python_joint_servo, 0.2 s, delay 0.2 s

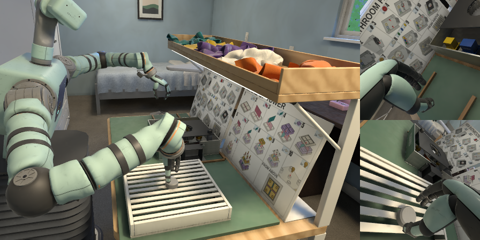R joints 19 76 7 107 129 -90 -12, 460 -364 98, 0 0 -100, 50 87 0, 44, tips 12 11 105, 18 68 105, 4 68 106. L joints 73 78 -48 116 91 -81 67, 553 230 146, 0 0 -100, -97 26 0, 26, tips 12 -20 104, 18 -58 105, 4 -58 105. Torso joints 156. Base. Camera 296 -978 521, 27 89 -37, 96 -27 4
right.servo_j([0.337, 1.322, 0.115, 1.869, 2.248, -1.575, -0.218])
right.gripper.move(0.044)
right.move_thumb(0.012, 0.011, 0.105)
right.move_index(0.018, 0.068, 0.105)
right.move_middle(0.004, 0.068, 0.106)
left.servo_j([1.280, 1.356, -0.842, 2.029, 1.589, -1.408, 1.173])
left.gripper.move(0.026)
left.move_thumb(0.012, -0.020, 0.104)
left.move_index(0.018, -0.058, 0.105)
left.move_middle(0.004, -0.058, 0.105)
torso.move(0.156)
base.move(0.000, 0.000, 0.000)

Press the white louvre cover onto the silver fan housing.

right.servo_j([0.317, 1.269, 0.089, 1.866, 2.180, -1.547, -0.253])
right.move_index(0.018, 0.067, 0.105)
